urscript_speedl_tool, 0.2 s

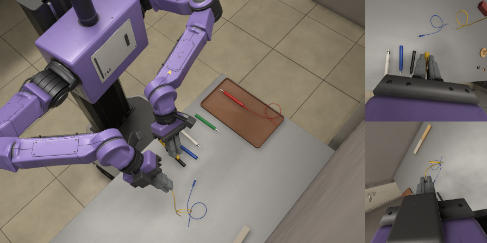R -95 925 278, 59 77 -23, -80 53 -27, 5. L -80 1008 411, 13 86 -50, -69 -28 -67, 11. Camera 1120, -5 89 46, 100 6 0

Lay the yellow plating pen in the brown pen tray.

speedl(in_tool([-0.126, -0.114, 0.021, 0.00, 0.00, 0.00]), a=5) # right
rq_move(255) # right
speedl(in_tool([0.051, -0.030, -0.120, -0.57, -0.18, 0.33]), a=5) # left
rq_move(255) # left
